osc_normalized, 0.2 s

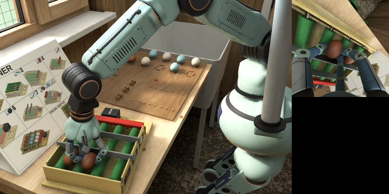R 383 513 79, 12 3 -99, 98 18 12, 29, tips 0 -46 147, 9 5 147, -10 5 148. Base. Camera -12 955 650, 34 -77 -55, -91 -41 0

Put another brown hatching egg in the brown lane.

[0.000, 0.000, 0.000, 0.000, 0.000, 0.000, 0.45, 0.000, -0.110, 0.005, 0.044, 0.036, 0.018, -0.041, 0.037, 0.013, 0.000, 0.000, 0.000]
